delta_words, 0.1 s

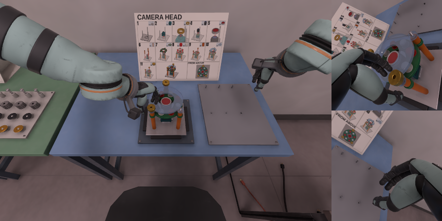R 286 306 317, 0 100 0, 35 0 94, 23, tips 13 22 105, 20 57 105, 5 57 105. L -55 359 273, 0 100 0, -61 0 -79, 40, tips 13 -13 105, 20 -65 106, 5 -65 105. Base. Head 0 48. Camera 509, 0 82 58, 100 0 0

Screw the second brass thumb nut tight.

R right 0t500500500i500501500m500501500 L right 1 near 1 close 1t500500500i500500500m501500500 B500500500 E500500
